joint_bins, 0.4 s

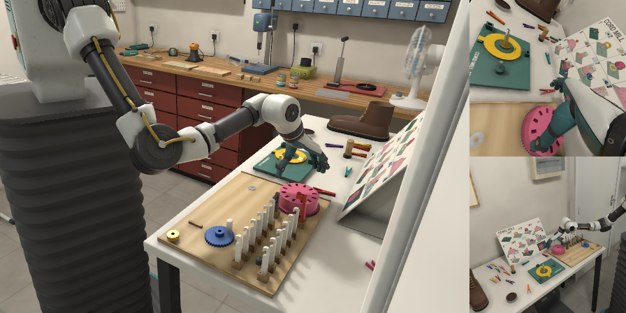R joints 8 36 97 30 -70 13, 478 -435 86, -4 1 -100, 99 -13 -4, 96, tips 15 -22 118, 21 116 119, 4 116 120, -13 116 116, -28 113 96. Torso joints 459. Base. Camera -174 -976 535, 55 71 -45, 80 -59 5

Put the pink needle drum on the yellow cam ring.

108 148 126 145 149 132 255 128 128 128 128 128 128 128 128 128 128 128 128 128 128 128 128 128 128 128
